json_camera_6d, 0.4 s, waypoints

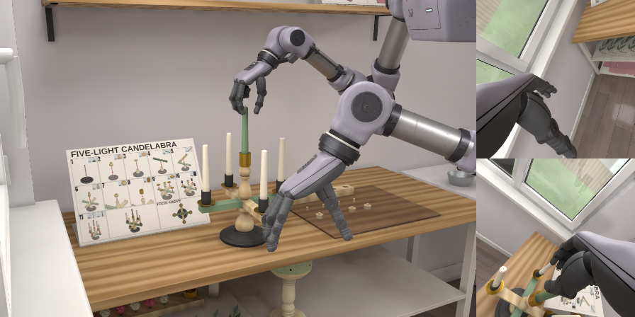R 31 -139 1324, -4 97 24, -90 7 -43, 30, tips 15 24 125, 22 69 126, 5 69 125, -11 40 66, -27 38 59. L 114 126 750, 13 99 8, 98 -12 -14, 96, tips 15 12 123, 26 -105 124, 5 -106 125, -16 -106 122, -40 -102 103. Base. Camera 618, 0 -97 -26
{"right": {"position": [0.031, -0.139, 1.324], "rotation": [0.429, 0.232, -0.873, -0.902, 0.068, -0.425], "gripper": 0.030, "thumb": [0.015, 0.024, 0.125], "index": [0.022, 0.069, 0.126], "middle": [0.005, 0.069, 0.125], "ring": [-0.011, 0.040, 0.066], "little": [-0.027, 0.038, 0.059]}, "left": {"position": [0.114, 0.126, 0.750], "rotation": [0.133, -0.099, 0.986, 0.982, -0.119, -0.145], "gripper": 0.096, "thumb": [0.015, 0.012, 0.123], "index": [0.026, -0.105, 0.124], "middle": [0.005, -0.106, 0.125], "ring": [-0.016, -0.106, 0.122], "little": [-0.040, -0.102, 0.103]}, "base": [0.000, 0.000, 0.000]}

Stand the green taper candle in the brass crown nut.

{"right": {"position": [-0.044, -0.126, 1.273], "rotation": [0.420, 0.217, -0.881, -0.906, 0.051, -0.420], "gripper": 0.030, "thumb": [0.015, 0.025, 0.125], "index": [0.022, 0.069, 0.126], "middle": [0.005, 0.069, 0.125], "ring": [-0.011, 0.040, 0.066], "little": [-0.027, 0.038, 0.059]}, "left": {"position": [0.114, 0.126, 0.749], "rotation": [0.133, -0.099, 0.986, 0.982, -0.119, -0.144], "gripper": 0.096, "thumb": [0.015, 0.012, 0.123], "index": [0.026, -0.105, 0.124], "middle": [0.005, -0.106, 0.125], "ring": [-0.016, -0.106, 0.122], "little": [-0.040, -0.102, 0.103]}, "base": [0.000, 0.000, 0.000]}
